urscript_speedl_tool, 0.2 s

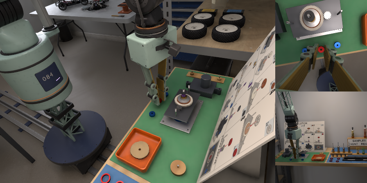R 9 431 466, 0 100 0, -77 0 -64, 19. Camera 475, -10 65 76, 99 15 0

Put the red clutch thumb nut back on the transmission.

speedl(in_tool([0.015, -0.007, -0.131, -0.01, -0.01, 0.07]), a=5)
rq_move(255)
